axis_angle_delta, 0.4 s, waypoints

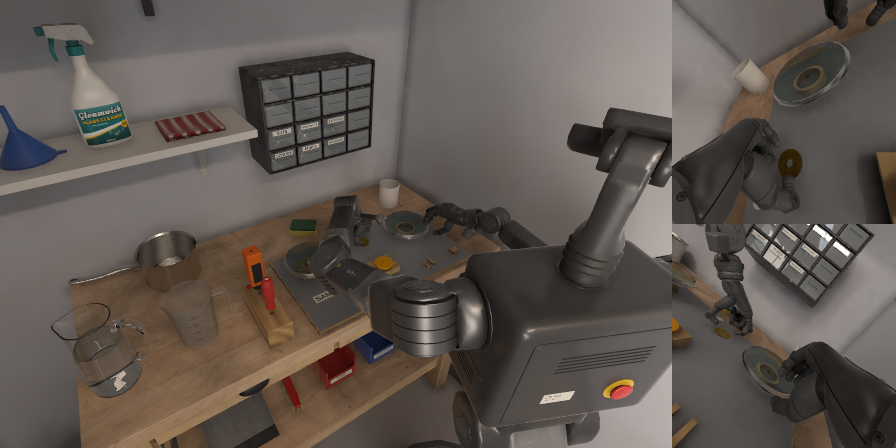R 622 -50 86, 41 31 -86, 69 51 52, 30, tips 15 24 124, 21 69 125, 4 69 125, -12 70 122, -27 72 109. L 665 178 24, 0 0 -100, -83 56 0, 28, tips 16 -17 107, 16 -77 108, 6 -43 74, -10 -40 66, -22 -39 59. Base. Camera -356 409 836, 81 -11 -58, -14 -99 -1

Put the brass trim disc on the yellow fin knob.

right position: 0.0 0.0 0.0; gripper: 3.0; thumb: 0.0 0.0 0.0; index: 0.0 0.0 0.0; middle: 0.0 0.0 0.1; ring: 0.0 0.0 0.0; little: 0.0 0.0 0.0
left position: 0.0 0.0 -2.1; rotation: -0.05 0.14 0.99 0.5; thumb: 0.0 0.0 0.0; index: 0.1 0.0 0.1; middle: 0.0 0.0 0.0; ring: 0.0 0.0 0.0; little: 0.1 0.0 0.0
base: 0.0 0.0 0.0
